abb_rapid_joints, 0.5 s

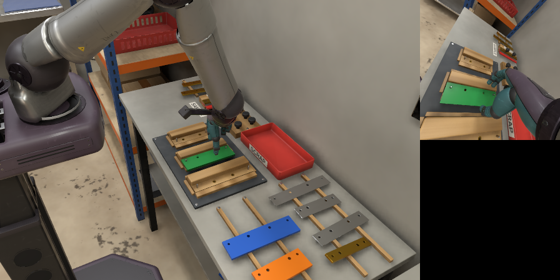R joints 43 58 28 108 33 25 -127, 455 -21 922, 0 0 -100, 35 94 0, 56, tips 15 11 124, 24 83 126, 7 83 126, -10 40 66, -22 39 58. Torso joints 838. Base. Camera 76 -731 1552, 36 71 -61, 89 -46 0
MoveAbsJ [43.0,58.2,27.9,108.2,32.7,24.8,-126.8], vmax, fine, tool0;
g_MoveTo 56.4;
Set_thumb [15.2,11.3,124.4];
Set_index [23.5,82.6,125.5];
Set_middle [6.6,82.8,125.5];
Set_ring [-10.0,39.9,66.0];
Set_little [-21.9,39.3,57.9];
Set_torso [837.8];
Set_base [0.0,0.0,0.0];

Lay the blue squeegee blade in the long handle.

MoveAbsJ [52.3,58.3,28.8,109.5,36.0,21.6,-126.9], vmax, fine, tool0;
g_MoveTo 56.7;
Set_thumb [14.5,11.5,124.3];
Set_index [23.5,82.9,125.5];
Set_middle [6.6,82.7,125.5];
Set_ring [-9.9,40.0,65.7];
Set_little [-20.9,39.5,59.1];
